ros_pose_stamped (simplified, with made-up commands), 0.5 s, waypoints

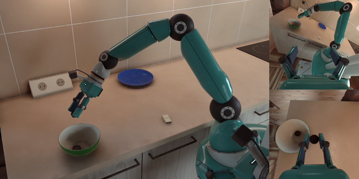R 539 -486 115, 67 7 -74, 10 -100 -1, 29. L 379 59 306, -9 -93 -34, -91 -6 41, 96. Camera 726 330 688, -41 -76 -51, -88 48 0
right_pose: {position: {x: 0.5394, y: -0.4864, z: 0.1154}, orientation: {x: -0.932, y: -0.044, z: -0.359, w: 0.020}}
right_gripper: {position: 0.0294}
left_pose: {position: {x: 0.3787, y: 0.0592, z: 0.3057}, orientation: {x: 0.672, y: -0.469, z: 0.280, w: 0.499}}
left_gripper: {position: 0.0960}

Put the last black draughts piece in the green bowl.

right_pose: {position: {x: 0.5399, y: -0.3992, z: 0.1185}, orientation: {x: -0.959, y: -0.089, z: -0.268, w: 0.025}}
right_gripper: {position: 0.0206}
left_pose: {position: {x: 0.3782, y: 0.0593, z: 0.3059}, orientation: {x: 0.672, y: -0.469, z: 0.280, w: 0.499}}
